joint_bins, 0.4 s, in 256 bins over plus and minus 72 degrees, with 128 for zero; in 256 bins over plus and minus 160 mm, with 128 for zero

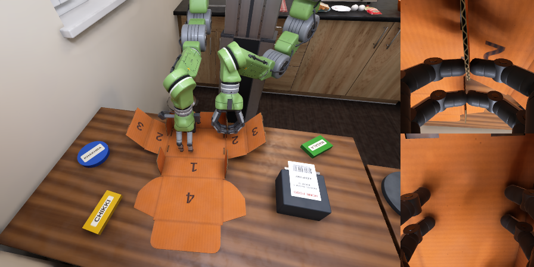R joints -14 -2 81 18 139 120 -43, 537 -83 17, 0 0 -100, -96 -28 0, 77, tips 19 -46 147, 18 47 147, -18 47 147, -18 -46 147. L joints -27 -17 56 83 116 132 79, 492 58 63, 38 11 -92, -28 96 0, 1, tips 19 9 130, 18 -8 130, -18 -7 130, -18 7 130. Torso joints 685. Base. Camera 945 148 597, -59 -26 -76, -35 93 -4

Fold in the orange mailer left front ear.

128 128 128 128 128 128 128 126 128 128 128 128 127 128 128 128 128 128 128 128 128 128 128 128 128 128 128 34 128 134 128 128 121 129 128 121 128 128 136 128 128 128 128 128
